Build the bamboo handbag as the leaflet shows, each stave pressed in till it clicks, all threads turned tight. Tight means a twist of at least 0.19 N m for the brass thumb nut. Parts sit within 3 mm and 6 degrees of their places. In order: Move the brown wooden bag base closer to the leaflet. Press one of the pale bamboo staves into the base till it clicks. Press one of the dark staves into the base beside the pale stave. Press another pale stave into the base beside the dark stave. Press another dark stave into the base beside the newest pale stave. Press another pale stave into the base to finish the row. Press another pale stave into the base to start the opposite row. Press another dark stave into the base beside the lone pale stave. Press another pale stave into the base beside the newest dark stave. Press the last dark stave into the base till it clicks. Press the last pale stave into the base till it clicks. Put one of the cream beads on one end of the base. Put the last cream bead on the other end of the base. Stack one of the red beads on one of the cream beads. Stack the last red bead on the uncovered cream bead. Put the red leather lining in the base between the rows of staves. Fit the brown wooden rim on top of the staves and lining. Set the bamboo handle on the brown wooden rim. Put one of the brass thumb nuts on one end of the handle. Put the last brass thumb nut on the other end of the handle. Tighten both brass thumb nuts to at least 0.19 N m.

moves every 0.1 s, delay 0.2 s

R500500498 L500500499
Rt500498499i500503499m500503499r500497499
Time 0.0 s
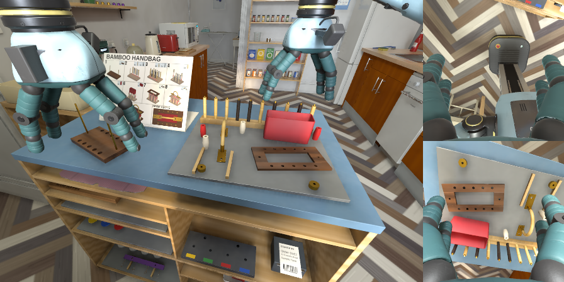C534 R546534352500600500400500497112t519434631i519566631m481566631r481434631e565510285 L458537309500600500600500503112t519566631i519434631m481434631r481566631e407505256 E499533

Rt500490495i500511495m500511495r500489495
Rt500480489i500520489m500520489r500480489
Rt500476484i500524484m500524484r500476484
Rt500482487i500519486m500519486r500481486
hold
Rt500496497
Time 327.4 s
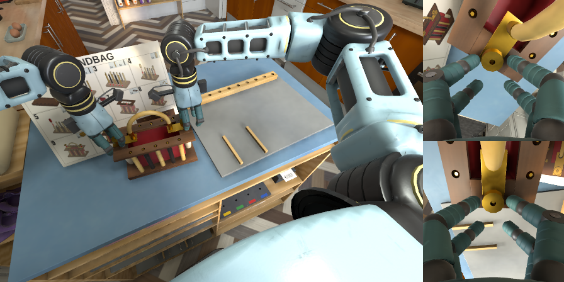C554 R485604346500600499464501593029t518477631i519523631m481520630r481480630e560542335 L433604324500600500580500440031t518524631i519476631m481478630r481522630e406531254 E469554

R493499504500444500500
R494500502500461500500
R497500500500480500500 L500499498
hold
hold
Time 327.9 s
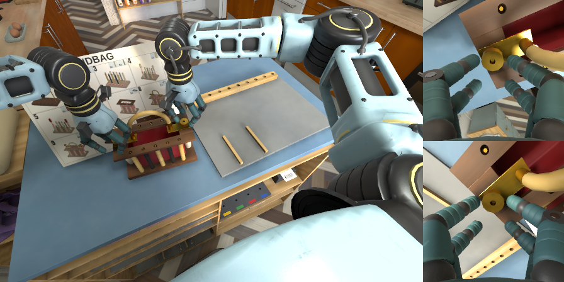C554 R482604349501600499406501533030t518477631i519523631m481523631r481477631e557543336 L436604323500600500600500495031t518524631i519476631m481477631r481523631e408528254 E469554

hold
hold
hold
R501500499500504501500t500505500i500495500m500496500r500505500 L499500500500505500500t500495500i500504500m500505500r500496500
R502500498501508501500 L499500501500509500500
R502500498501508501500t500505500m500496500r500505500 L499500500500508500500t500495500i500504500m500505500r500496500
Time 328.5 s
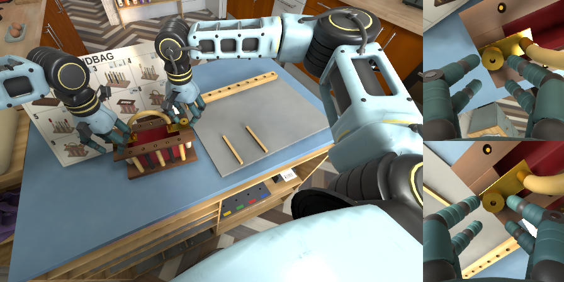C554 R482604349501600500405501531030t518477631i519523631m481523631r481477631e557543336 L436604323500600500600500494031t518523631i519476631m481477631r481523631e408528254 E469554

R501499498501508500500t501500500m500496500r500504500 L499500500500509500500t500496500i500501500m500505500r500496500
R503499497500521500500t500505498i500491497m500493498r500508497 L496500500500524500500t500499500m500502500r500499500
R505499495500539500500t500517492i500474488m500476489r500524488 L493500502500544500500t500489496i500519494m500517493r500483494e497509501
R506499493500552500500t500528486i500461476m500464477r500536477 L491500503500559500500t500479490i500535483m500532482r500469483e496511501
R506499492500558500500t500529484i500459473m500468477r500532477 L491499505500566500500t500473485i500540475m500536475r500464476e498511502
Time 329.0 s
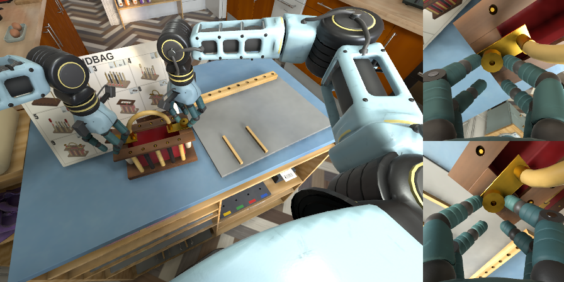C554 R483604349500600500413500550021t518481631i519519631m481515630r481486630e558543336 L435604324500600500596500472022t518518631i519479631m481484631r481518631e407530254 E469554

R505499491500559500500t500528485i500460474m500474481r500526482 L493499506500567500500t500476488i500535479m500522485r500477485e500511504
R504499490500559500500t500527486i500461475m500475482r500524483 L494499508500567500500t500477489i500534481m500521487r500479487e502512506
R502498489500559500500t501526487i500462476m500475483r500523484 L497499509500567500500t500479490i500532483m500519489r500481489e503512506
R500498489500559500500t501525488i500462477m500476484r500523485 L499499510500568500500t500480491i500530484m500517490r500482490e506512509
R499498489500559500500r500522485 L502499509500568500500t500481492i500529486m500516491r500483491e507510508
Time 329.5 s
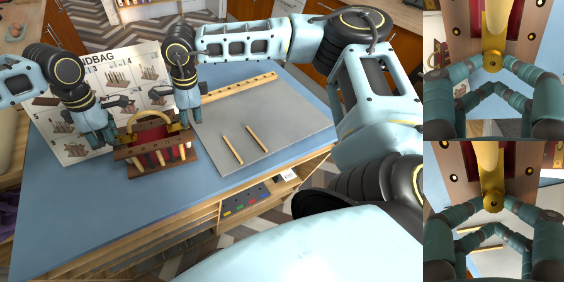C554 R485604346500600501473499596018t518484630i519517630m481506626r481496625e561542335 L432604326500600499539500408017t518516630i519482631m481496626r481506626e406534255 E469554

R498499490500556500500i500463478m500477485 L503499508500564500500t500482493i500528487m500515492r500484492e507510508
R498499493500540501500t500524488r500522485 L503499505500544499500i500527487m500514492r500485492e505507505
L502499502500523500500t500483493i500525488m500513493r500487493
Rt500524489i500464479m500478486r500521486 Lt500485494i500523490m500511494r500489494
Rt500522491i500467482m500481489r500518489 Lt500486495i500522491m500509495r500490495
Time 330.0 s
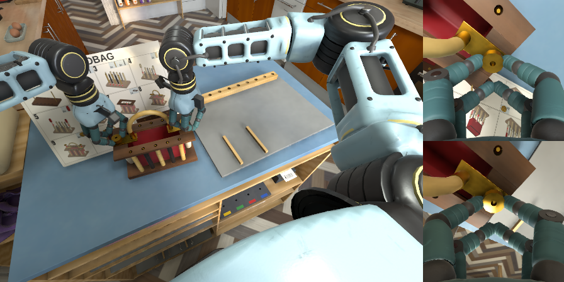C554 R485604342500600501556499583018t519483630i519517630m481506626r481496626e561541335 L432604331500600499445499417018t518516630i519482631m481495627r481506627e409538258 E469554

Rt500522490i500466481m500480488r500519488 Lt500487495i500520492m500508496r500491496
Rt500524489i500465479m500478486r500520487 Lr500492496
Rt500521491i500468483m500482489r500517490 Lt500488496i500519493m500507497r500493497
Rt500515495i500476490m500490495r500509496 L501498498i500518493
Rt500509497i500485494m500498499r500502499 Lm500506497r500494497
Rr500502499 Lt500489496i500517494
Ri500485494m500498499r500502499 Li500516494m500505498r500496498
Ri500485495 Lt500490496i500515494m500504498
Lt500490497i500514495m500503499r500497499
Lt500491497
R501499499500498500500t500505499i500492498m500499500r500501500 L501499498501497499500t500495498i500507497m500502499r500498499
R501499499499494500500t500499500i500500499m500499500r500499500 L501499497501493499500t500500499i500501500m500501500r500499500
R502499501499482500500t500498500i500502500m500502500r500498500 L500499495501479499500t500502500i500498500m500498500r500502500
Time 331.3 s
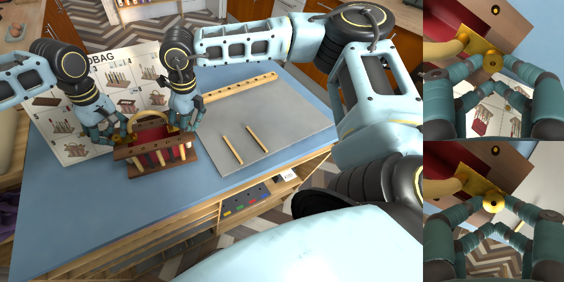C554 R485604342500600500558500582019t518482630i519518631m481507627r481494627e561541335 L432604331500600500442499418019t518517631i519482631m481494628r481507628e409538258 E469554

R503499504500465500500t500496500i500504500m500504500r500496500 L498498492500460500500t500504500i500496500m500496500r500504500
R503499506500451500500t500496500m500505500r500496500e499500500 L498499490500444500500t500506500i500494500m500489501r500510501e497493496
R502499508500444500500 L498499488500435500500m500488502r500511502e497490495
R500499508500442500500t500499500m500507502r500492502 L500500488500433500500t500502500i500499500m500489502r500510502e498489495
R499499508501441500500m500508503r500490503 L502499488500433500500m500492502r500507502e499490496
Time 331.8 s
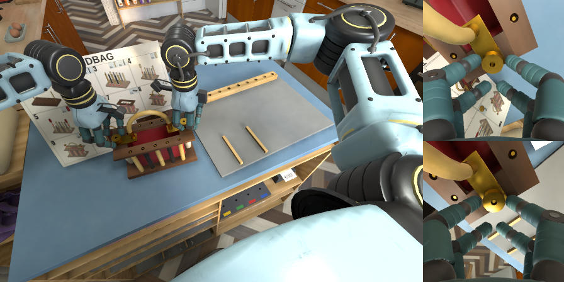C554 R485604344500600500517500599028t518478631i519522631m481512627r481490627e561541335 L432604329500600501489501401030t518523631i519477631m481487628r481514629e407537257 E469554

R497499508501441500500m500508503r500490503 L505499490500433500500e500492497
R496500507501441500500m500506502r500493502 L507499490500433500500m500497501r500503501e502491498
R494499506500441500500m500504501r500495501 L509499492500433499500e504490500
R493499504500441500500r500497501 L509500493500433500500e506489500
R493499503500452500500m500502500 L508499495500445500500e506492502
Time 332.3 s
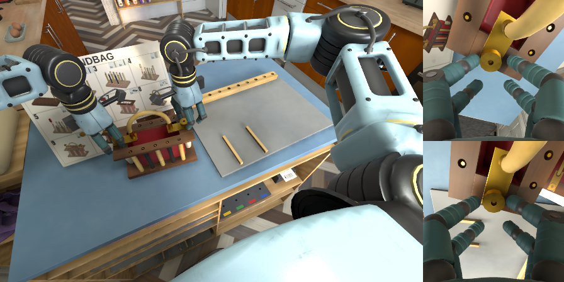C554 R484604348500600500434500575030t518477631i519523631m481521631r481479630e560542335 L433604324499600500579501439031t518524631i519476631m481478631r481522631e406532254 E469554

R496500501500471500500 L505500497500466500500e505496502
hold
hold
hold
R500499498501500500500
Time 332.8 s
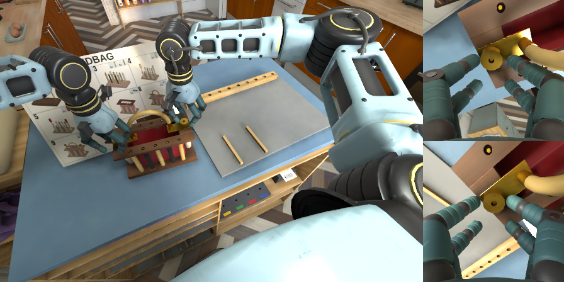C554 R482604349500600500405500532030t518477631i519523631m481523631r481477631e557543336 L436604323499600500600501495031t518524631i519476631m481477631r481523631e408528255 E469554

hold
hold
hold
R500500499500504500500t500504500i500495500m500496500r500505500 L499499500500505500500t500496500i500505500m500504500r500495500
R501500499499508500500 L497500500500509499500
Rt500504500i500495500m500496500r500505500 L497500500500509499500t500496500i500505500m500504500r500495500
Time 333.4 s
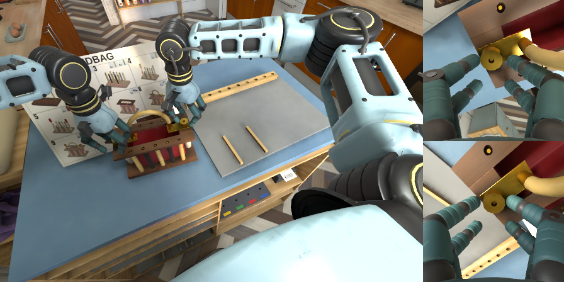C554 R482604349500600500405500532029t518477631i519523631m481523631r481477631e558542336 L436604323499600500600501494031t518523631i519477631m481478631r481523631e408528255 E469554

R501500499500508500500t500499500i500499500m500496500r500504500 L498500500501509500500t500496500i500500499m500504500r500496500
R503500497500521500500t500504499i500492498m500493498r500507498 L497500501501524500500t500498500i500501500m500501500r500499500
R506500495500539500500t500517493i500475488m500477489r500523489 L494500502500544500500t500490497i500517494m500515495r500485494
R507499493500552500500t500527487i500461477m500465478r500536478 L492499504500560500500t500483492i500531486m500526487r500473486e497511502
R506499492500557500500t501528485i500458472m500467477r500533476 L491500505500566500500t500476488i500539477m500533479r500466479e499510503
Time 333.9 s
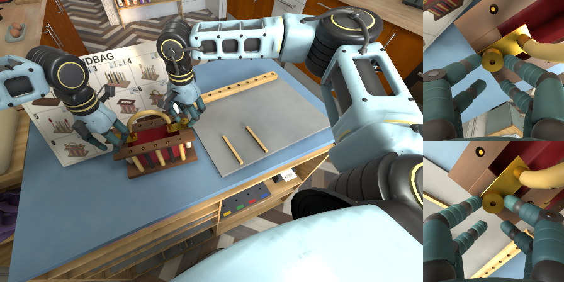C554 R483604349500600500413500550022t518481631i519519631m481515630r481486630e558543336 L435604324500600500596500472023t518518631i519479631m481483631r481517631e407530255 E469554

R505498491500559500500i500459473m500474482r500526481 L493499506500567500500t500476488i500538477m500524484r500476484e501510504
R504498490500559500500t501526487i500461475m500475484r500525483 L495499507500567500500t500475488i500538477m500524484r500476484e502512506
R502498489500559500500i500462476m500476485r500524484 L497499509501567500500t500477489i500536479m500522486r500478486e503512506
R500498489500559500500t500525488i500463477m500477485r500523485 L499499509501567500500t500478490i500535481m500521488r500480488e506510509
R498498489500559500500t499524489i500463478m500478486r500522485 L502499509501568500500t500479490i500533482m500520488r500481488
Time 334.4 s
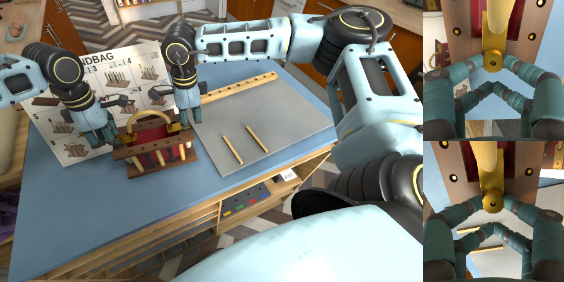C554 R485604346500600500473500596017t519483630i519517630m481505626r481496626e561542335 L431604327500600500539499408018t518517630i519483631m481494626r481504626e406534255 E469554

R497498490500556500500t499523489i500464479m500479486r500521486 L503499508500564500500t500480491i500532483m500519489r500482489
R498499492500539500500t500522490i500465480m500480487r500520487 L503499505500545500500i500531484m500518490r500483490
Ri500466480m500481488 Lt500481492m500517490
Rt501521491i500466481r500519488 Li500530485r500484491
Lt500482492i500529485m500516491
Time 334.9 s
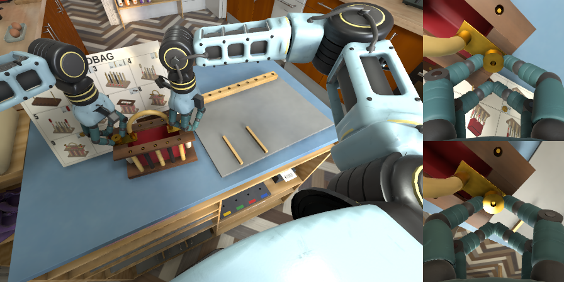C554 R485604342500600500553500585018t518483630i519517631m481505626r481495626e561541335 L432604331501600499447500415018t519517630i519483631m481494627r481505626e408539258 E469554

Li500529486r500485491
Rt500516494i500474488m500486492r500514492 Lt500487495i500522491m500512494r500489494
R500498499500496501500t500506498i500491497m500495498r500505498 L500499498501496500500t500495498i500508497m500504498r500496498
R501498500500493501500t500499500i500501500m500501500r500499500 L500499497501492500500t500501500i500499500m500499500r500501500
R501499500500493500500t500497500i500503500m500503500r500497500 L500499497501491500500t500503500i500497500m500497500r500503500
R501499500500492500500t500496500i500504500m500504500r500496500 L500499497500491500500t500504500i500495500m500495500r500505500
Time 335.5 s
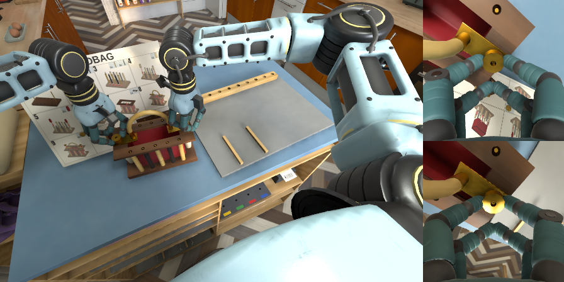C554 R485604342500600500556500583019t519483630i519518631m481506627r481495627e561541335 L432604331500600500443500418019t519518630i519482631m481494627r481505627e408539258 E469554

R501499502500479500500e499498500 L498499495500475500500e500496499
R502499505500461500500t500499500 L497499492500456500500i500498500m500496501r500504501e499492498
R502499507500448500500m500508502r500491502 L498499489500440500500m500492502r500509502e497490495
R501499508501443500500t500499501m500510503r500489503 L500499488500435500500t500500501m500491503r500510503e497491495
R500499508501441500500m500510503r500489503 L502499488500433500500t500501501m500491503r500510503e498492496
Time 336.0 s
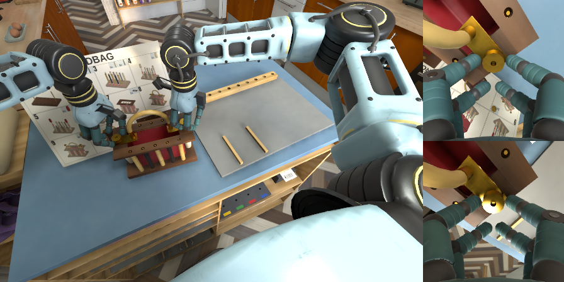C554 R485604343500600500533501594028t519478630i519522631m481510627r481490627e561541335 L431604330500600501471500404029t519522630i519477631m481488628r481510627e407537257 E469554

R498499508500441500500m500507502 L504499488500433500500e499491496
R496499507500441500500r500496501 L506500490500433499500m500496501r500504501e501491498
R495499506500441500500m500503501 L507500491500433499500e502492499
R493499505500441500500r500498501 L508499493500433499500e505491501
R493499504500444500500 L509499494500436500500
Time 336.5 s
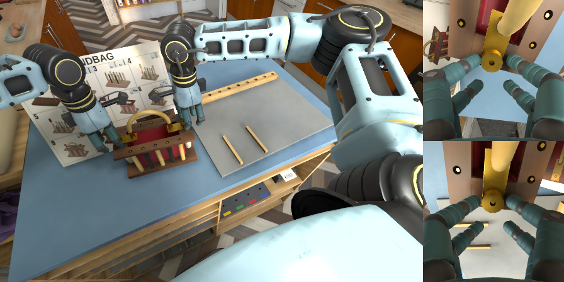C554 R485604347500600499448500585029t519477631i519523631m481521630r481479630e560542335 L432604326499600500565501424030t519523631i519477631m481478631r481522631e406533255 E469554

R495499502500461500500 L507499496500455500500
L504499497500477500500
hold
hold
hold
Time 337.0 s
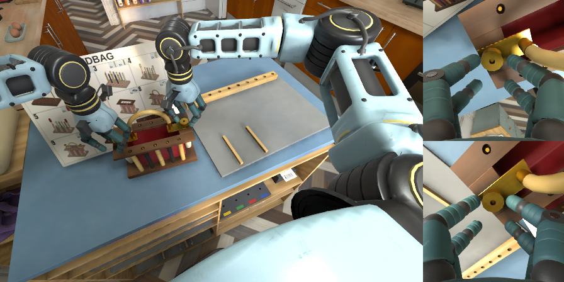C554 R482604349500600499405501532029t519477631i519523631m481523631r481477631e557543336 L436604324500600500600500493030t519523631i519477631m481477631r481522631e408529255 E469554

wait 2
R500500498501503501500t500512500i500488500m500489500r500512500 L500500500500504500500t500488500i500512500m500512500r500489500
R500501498501506501500 L499501500500507500500
R501501498501506500500t500506500i500492500m500492500r500509500 L499501500500507500500t500494500i500506500m500506500r500494500
Rt500511494i500483492m500488494r500513493 L499501500500505500500t500495496i500513494m500509495r500492496
R499502499500502500500t500522488i500467480m500474484r500526483 L499501500t500483490i500531483m500523485r500477486
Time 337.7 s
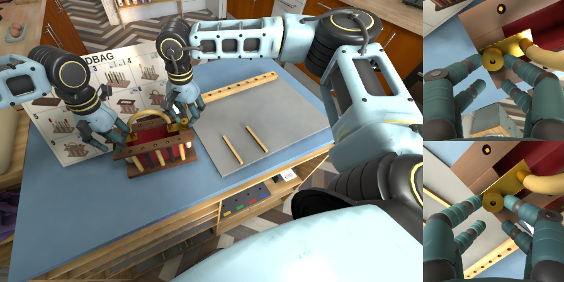C554 R482604349500600500406500534021t519481632i519519632m481516631r481484631e558543336 L435604324500600500600500491020t519517632i519481632m481485631r481516631e408530255 E469554

R499501499t500529482i500457468m500466474r500534473 Lt500473483i500542470m500534473r500466474
Ri500459471m500473479r500527479 L501499499500501500500i500540472m500527479r500473479
R500499499500501500500t500528484i500460472m500474480r500525480 L501499499500502500500t500471484i500542471m500527480r500472480
R500499498500505500500t500528485m500474481r500525481 L500499499500505499500
R501499498500509500500 L499499500501509499500
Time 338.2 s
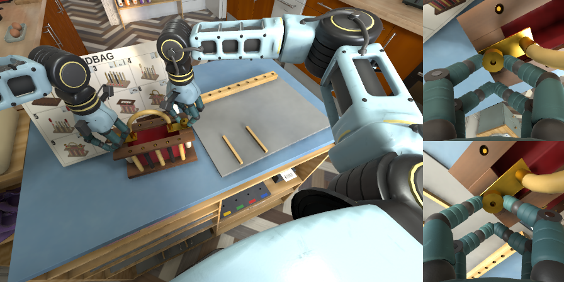C554 R482604349500600500407500538017t519483630i519517631m481505626r481496626e558543336 L435604324500600499599500486017t519516630i519483631m481496625r481505626e408530255 E469554

R502499498500512500500 L499499500501511499500
R502499498500513500500 L499499500500512500500
R502499498500513500500 L499499499500513500500
R502499497500514500500 L499499500500515500500
R503499496500522500500 L498499500500522500500e500502501
